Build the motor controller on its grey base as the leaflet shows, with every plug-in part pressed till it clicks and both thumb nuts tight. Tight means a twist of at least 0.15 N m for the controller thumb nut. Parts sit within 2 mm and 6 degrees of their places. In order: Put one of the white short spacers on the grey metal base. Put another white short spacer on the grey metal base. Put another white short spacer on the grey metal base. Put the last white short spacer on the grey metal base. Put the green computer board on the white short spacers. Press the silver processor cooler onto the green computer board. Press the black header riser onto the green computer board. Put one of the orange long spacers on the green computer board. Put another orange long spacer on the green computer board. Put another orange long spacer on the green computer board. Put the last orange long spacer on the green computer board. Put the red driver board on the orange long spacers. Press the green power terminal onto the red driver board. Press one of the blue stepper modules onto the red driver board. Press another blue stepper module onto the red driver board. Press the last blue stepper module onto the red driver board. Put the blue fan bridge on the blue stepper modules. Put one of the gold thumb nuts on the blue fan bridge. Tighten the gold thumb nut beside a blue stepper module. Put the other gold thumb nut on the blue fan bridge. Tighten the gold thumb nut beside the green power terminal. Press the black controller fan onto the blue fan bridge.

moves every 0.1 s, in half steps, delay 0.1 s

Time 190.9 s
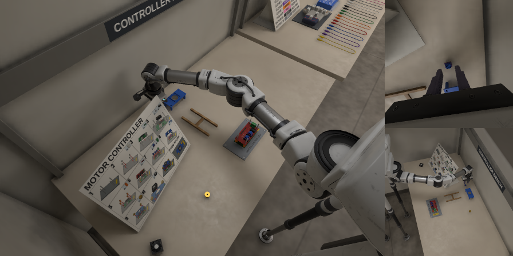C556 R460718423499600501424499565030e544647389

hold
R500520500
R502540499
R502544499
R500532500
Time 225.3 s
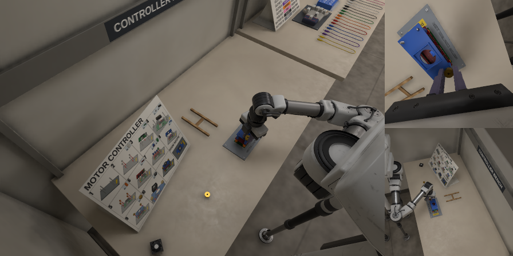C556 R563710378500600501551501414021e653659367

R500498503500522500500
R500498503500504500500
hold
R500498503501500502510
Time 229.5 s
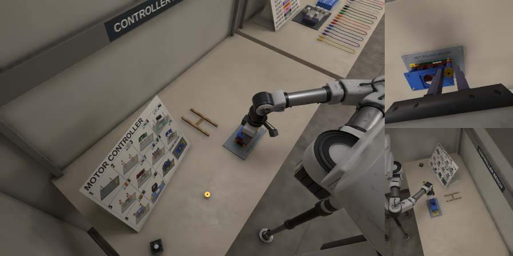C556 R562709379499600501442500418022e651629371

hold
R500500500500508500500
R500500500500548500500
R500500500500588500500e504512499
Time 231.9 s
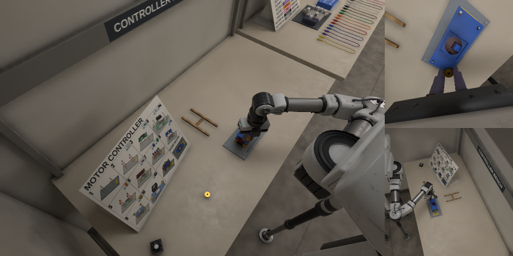C556 R563709378500600500599500511021e653650369

R498498504501612502500
R498498504501612502500
R500498503501610502500
R500498503501602502500
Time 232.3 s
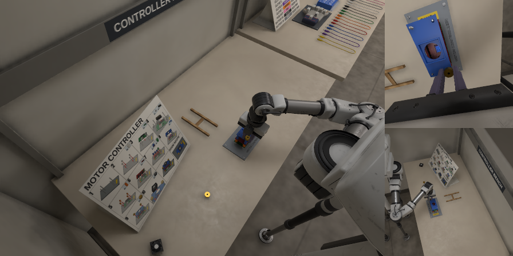C556 R562710378500600500575500434021e653656368

R500498503501564502500
R500498503501524502500
hold
hold
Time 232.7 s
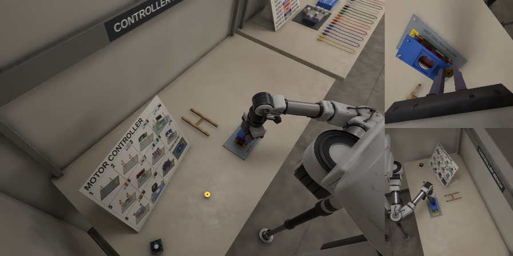C556 R562710378500600501525501403021e653660367

R500498503500500500510
R500498503500500500507
hold
hold
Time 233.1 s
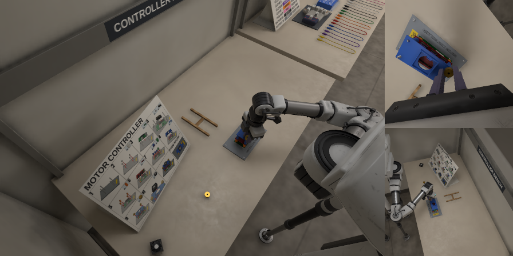C556 R562710378500600500523500403021e653660367

hold
hold
R500500500500492500500
R500500500500452500500e503494500
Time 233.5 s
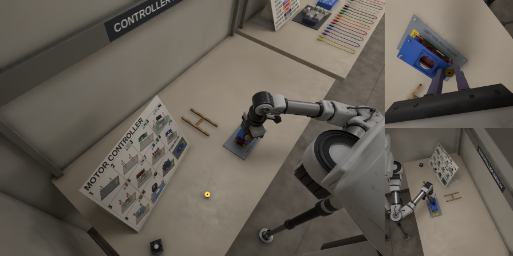C556 R562709379500600501524501403028e653659367

R500500500500412500500
R502500499500394500500
R502500499502390499500
R500500500502388499500e502474506
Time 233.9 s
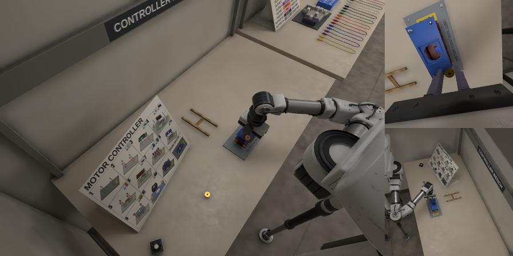C556 R563709379500600501578500437028e653655368

R500500500500390500500
R500500500500390500500
R500500500500390500500
R499500498500390500500e498478504
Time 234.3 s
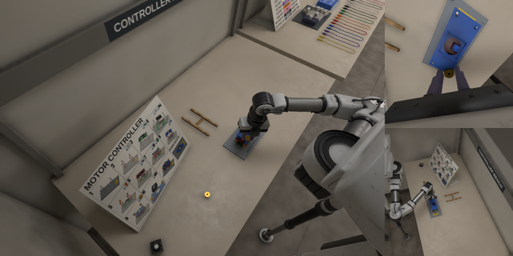C556 R563709379500600501600500505028e653649369

R500500500500390500500
R500498500500388500500
R500498500500390500500e501480502
R500500500500390500500
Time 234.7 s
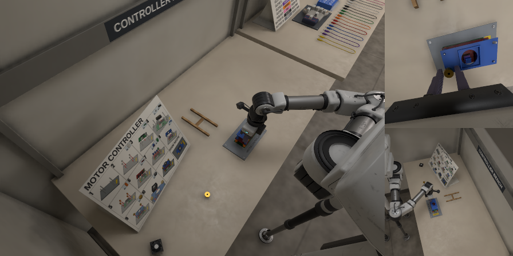C556 R562709379500600501554500584028e653644370

R500502500500390500500
R500500500502390499500
R500500500502390499500e500482503
R500500500500390500500
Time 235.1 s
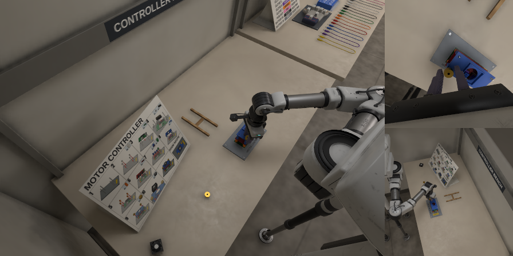C556 R562709379500600501475499597028e653639371

R500500500500390500500
R500500500500390500500e500486500
R500500500500390500500
R500500500500390500500
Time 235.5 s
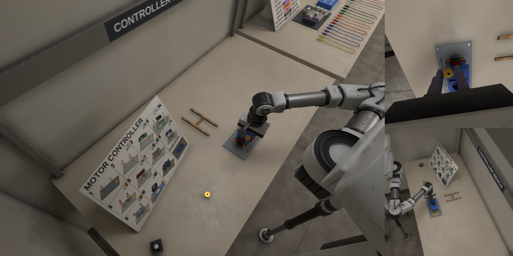C556 R562709379500600501411499546028e652635371

R500500500500388500500
R500500500502388499500e497484503
R500500500502390499500
R500500500500390500500
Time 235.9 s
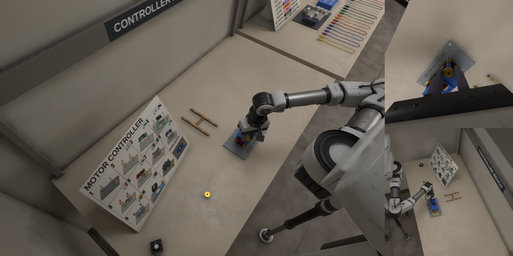C556 R562709379499600501403500475028e652631371

R500500500499398498500e497488503
R500498500500436500500
R500498500500478500500
R500500500
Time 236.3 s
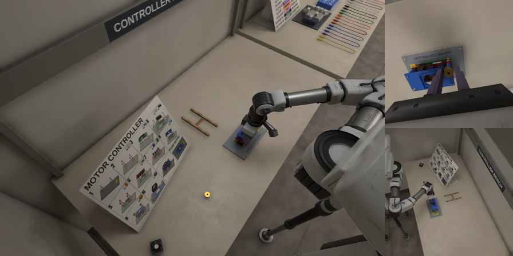C556 R562709379499600501442500419028e651629371

R500500500500500500472
hold
R500500500
hold
hold
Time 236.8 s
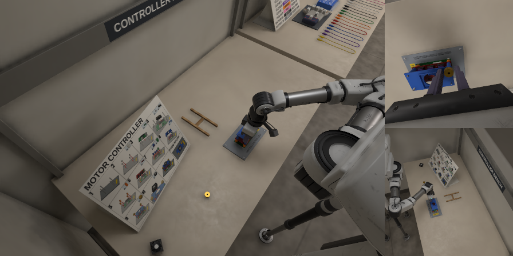C556 R562709379499600501442500418023e651629371

hold
R500500500500508500500
R500500500500546500500
R500500500500588500500
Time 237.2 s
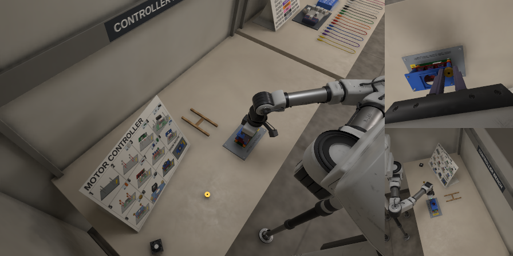C556 R562709379499600501437500423021e651629371

R500500500500606500500e504518499
R500500500500610500500
R500500500500610500500
R498500501498610501500
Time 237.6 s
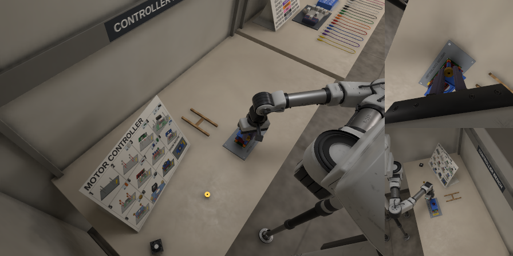C556 R563709379500600501400500491021e652632371

R498500501498610501500e502520499
R498500501500610500500
R498500501500612500500e506522498
R498500501501612502500
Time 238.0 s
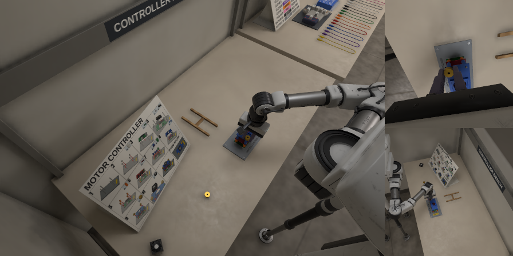C556 R563709379500600501426500567021e652635371

R498500501501610502500
R498500501501610502500e502522496
R498500501501610502500
R497500503501610502500
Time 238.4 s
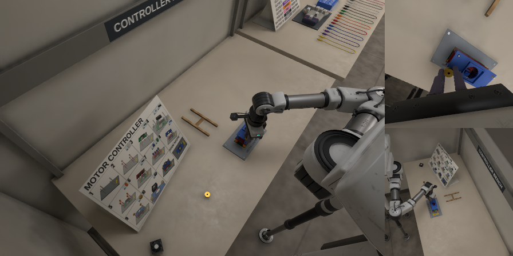C556 R563709379500600501500499600021e653639370

R497500503500610503500
R497500503500612503500e505530493
R497500503501612502500
R497500503501610502500
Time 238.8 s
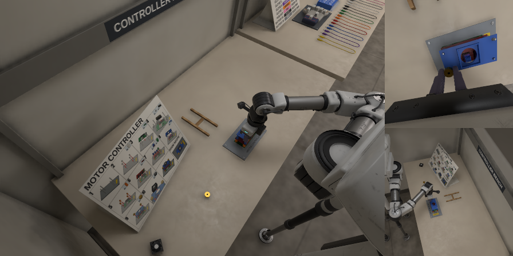C556 R563709378500600500574500567021e653644369

R497500503501610502500
R497500503500610500500e499528498
R498500504501610502500
R498498504501612502500
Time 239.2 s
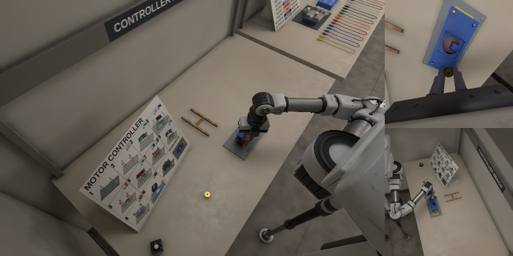C556 R563709378500600501600500490021e653650369

R498498504501612502500e498532494
R500498503501610502500
R500498503501610502500
R500498503500604503500
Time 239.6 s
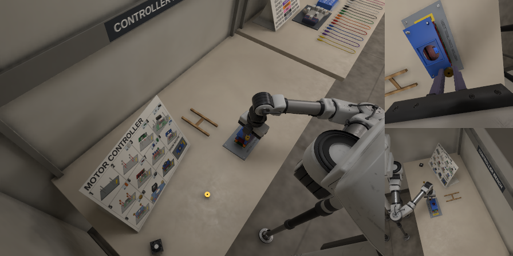C556 R563709378500600501560500420021e653656368

R500498503501564502500
R500498503500522500500
R500498503500504500500
hold
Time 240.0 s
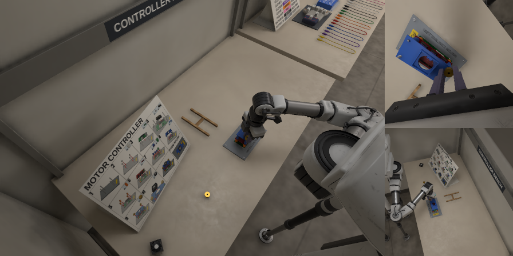C556 R563709378500600500524500403021e653659367

R500498503501500502510
R500498503501500502507
hold
hold
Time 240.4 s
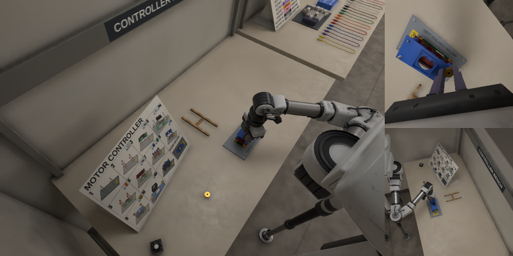C556 R563709378499600500523501403021e653660367

R500500500500498500500
hold
R500500500500492500500
R500500500502454499500
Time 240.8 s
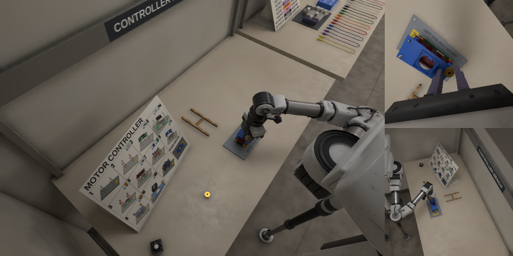C556 R562709379499600501525501403028e653659367

R500500500502412499500e498478507
R500500500500392500500
R500500500500390500500
R500500500502390499500
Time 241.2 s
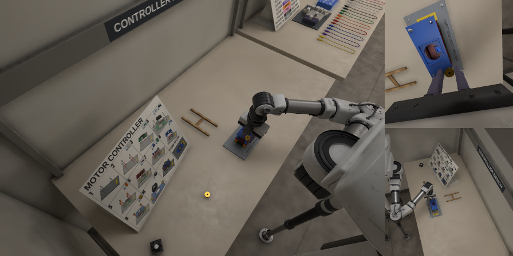C556 R562709379499600501578501438028e653655368

R500500500500390500500e498478504
R500500500500390500500
R500500500500390500500
R500500500502390499500
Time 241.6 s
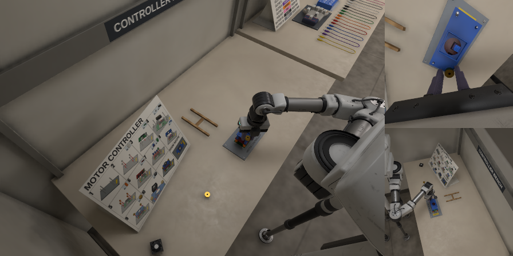C556 R562709379500600501599500516028e653649369

R500500500502390499500e503478503
R500498500500388500500
R500498500500390500500
R500500500500390500500e501478502
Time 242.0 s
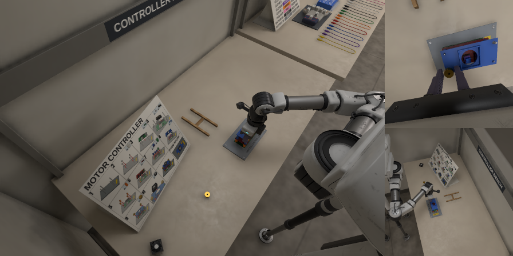C556 R562709379500600501563499578028e653644370

R500502500500390500500
R500500500502390499500e498482504
R500500500502390499500
R500500500500390500500
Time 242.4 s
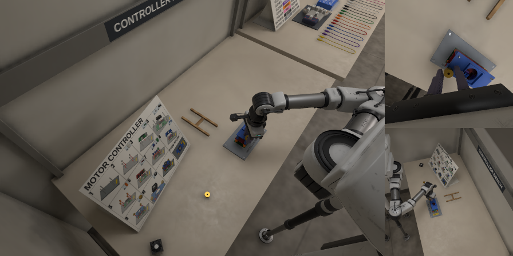C556 R562709379500600501485499599028e653639370

R500500500500390500500e500484500
R500500500500390500500
R500500500500390500500
R500500500500390500500e496486501
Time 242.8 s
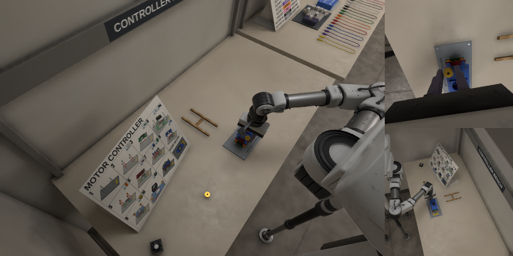C556 R562709379499600501411499546028e652635371

R500500500502388499500
R500500500502388499500
R500500500500390500500
R500500500500390500500e496488501
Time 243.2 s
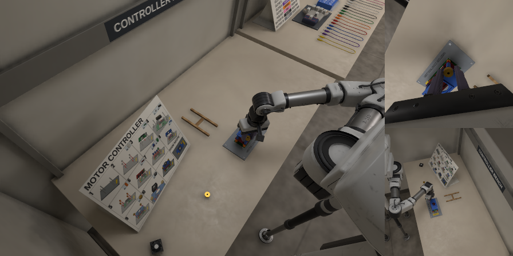C556 R562709379499600501406500465028e651631371

R500498500502398499500
R500500500502436499500
hold
hold
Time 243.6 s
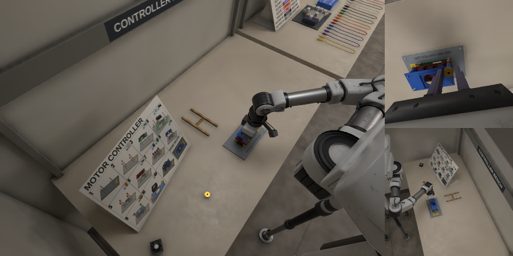C556 R562709379500600501442501419028e651628372

R500498500500500500472
hold
hold
hold
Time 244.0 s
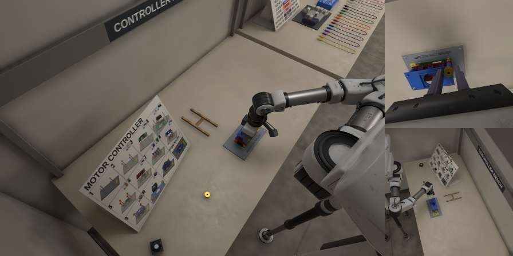C556 R562709379500600501442501418022e651628372

hold
hold
R500500500500508500500
R500500500498546501500
R500500500498588501500e506516498
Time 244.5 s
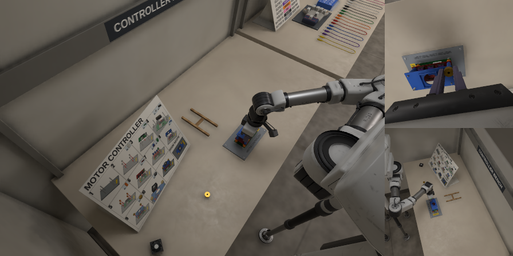C556 R562709379500600501440501420021e651628372

R500498500498606501500
R500498500498610501500
R500496500498610501500e505518496
R499496498498610501500
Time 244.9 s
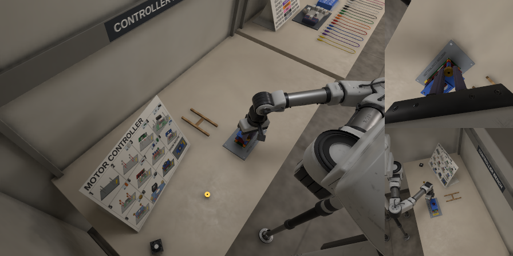C556 R562709379500600501402500480021e652631371

R499494498500610500500
R499494498500610500500
R497494500500610503500e506520495
R497494500500610503500
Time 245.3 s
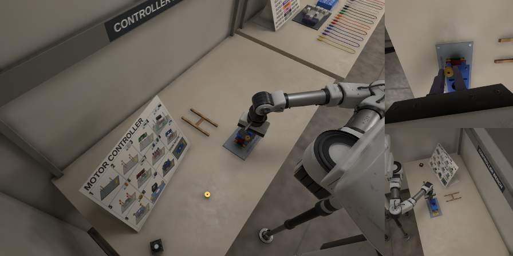C556 R563709379500600501414500551021e652634371

R497494500501610502500
R497494500501612502500
R496494501501612502500e506518498
R496494501501610502500
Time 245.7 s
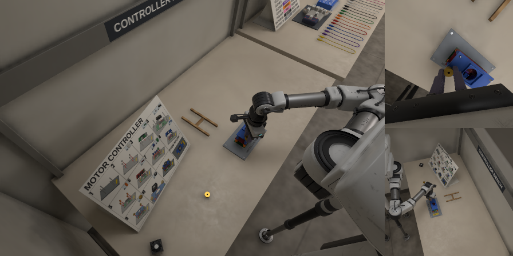C556 R563709379500600501490499600021e653638371

R497494503501610502500e505524496
R497494503501610502500
R497494503501610502500
R497494503501610502500
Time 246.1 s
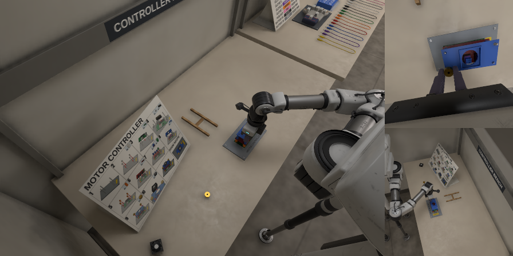C556 R563709378501600500567500574021e653643370

R497494503501612502500
R497494503501612502500e502524496
R498494501501610502500
R498494501501610502500
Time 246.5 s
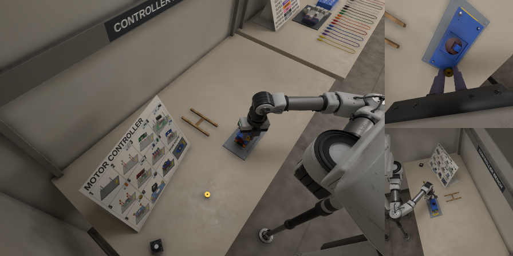C556 R563709379500600500600500500021e653647369

R498494501500612500500e500524497
R498496501500612500500
R498496501500612500500
R498498501501604502500
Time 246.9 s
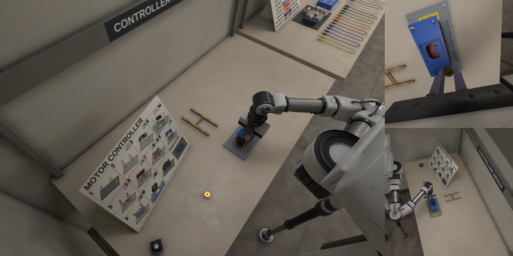C556 R563709379500600501568500427022e653652368

R498498501501566502500e499520496
hold
R498500501500506500500
hold
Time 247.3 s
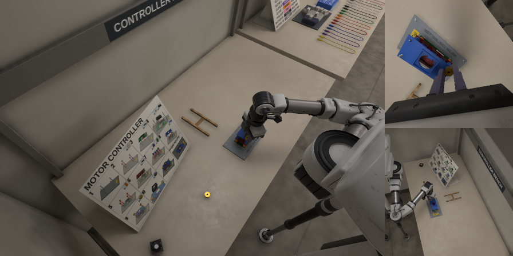C556 R563708378500600501525501403021e653656368

hold
R500500503500500500510
R500500503501500502508
hold
hold
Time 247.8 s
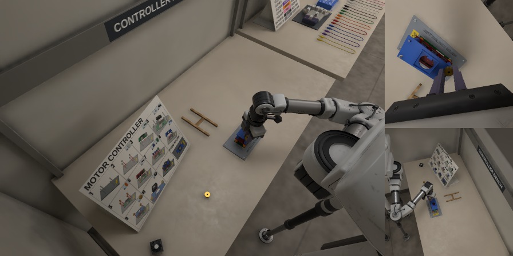C556 R563708378500600501524501403021e653656368

hold
hold
hold
hold
R499476498500496500509
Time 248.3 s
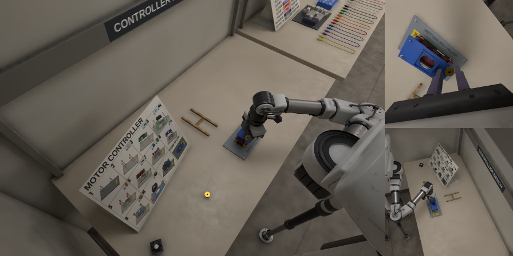C556 R562708379500600501524501403029e653656368

R497452497499490498500
R488446492499480498500
R474456485500468500500
R464476476500462500500
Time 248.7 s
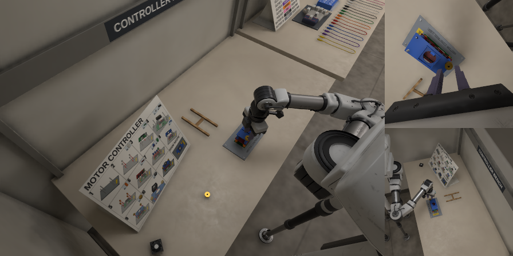C556 R561700378500600501531501405031e652652370

R454496468500462500500
R451506468500462500500
R450510469500462500500e450510543
R450510469498462501500
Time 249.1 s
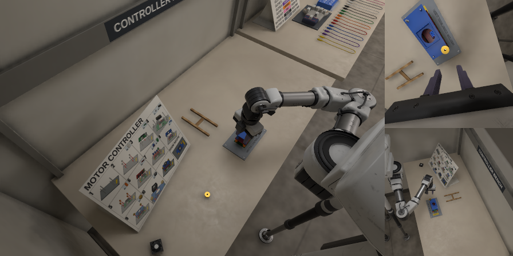C556 R553698372500600501554501416038e642649379

R451512468500462500500
R451512468500462500500
R451510468500462500500
R451510468500462500500
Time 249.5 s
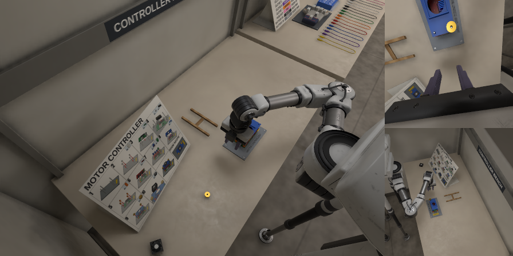C556 R541700364500600501578501438038e629651388

R451512468500462500500
R452512465498462501500
R453510464498462501500
R458510463500462500500e432510519
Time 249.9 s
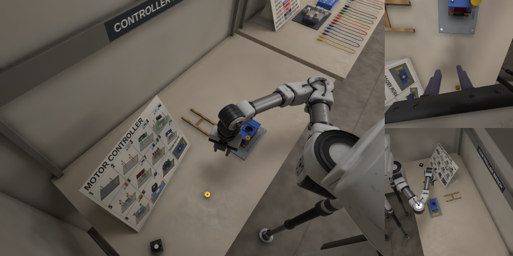C556 R531703357500600500593500463038e614651394

R458512460500462500500
R462512456500462500500
R467512452500462500500
R473510450500462500500
